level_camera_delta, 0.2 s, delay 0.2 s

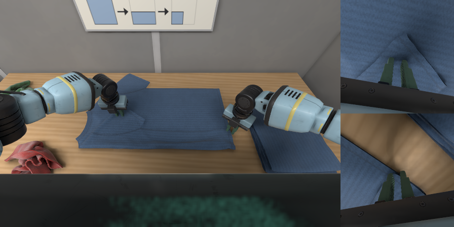R 271 610 383, -1 100 0, 76 0 -65, 14. L -245 612 477, 0 99 14, 100 0 -1, 16. Base. Head 0 52. Camera 1431, 0 79 62, 100 0 0

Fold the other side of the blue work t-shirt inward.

R513488513501490500502 L498488525506500500502 B500500500
